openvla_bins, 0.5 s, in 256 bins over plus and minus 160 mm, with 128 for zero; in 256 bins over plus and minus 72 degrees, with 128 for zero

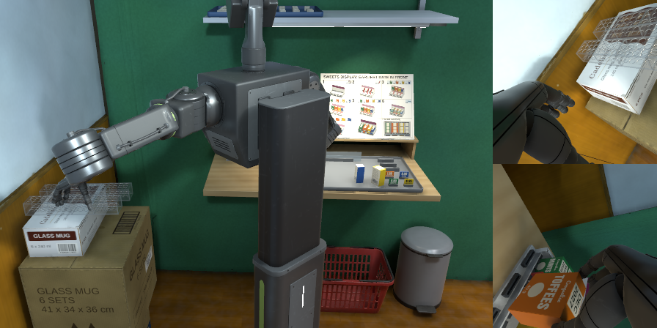R 34 -147 1972, 4 59 81, -99 -10 12, 36, tips 11 6 104, 12 71 105, 5 38 53, -9 36 47, -18 35 43. L -494 116 1292, 1 92 40, 91 16 -37, 81, tips 13 10 103, 18 -89 104, 3 -90 105, -11 -90 102, -24 -88 86. Base. Camera 802, 0 -92 -40

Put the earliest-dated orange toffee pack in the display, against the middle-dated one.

113 133 152 128 122 123 66 129 128 128 128 128 128 128 128 128 128 128 128 128 128 128 128 128 128 128 128 128 255 128 128 128 128 128 128 128 128 128 128 128 128 128 128 128 128 128 128
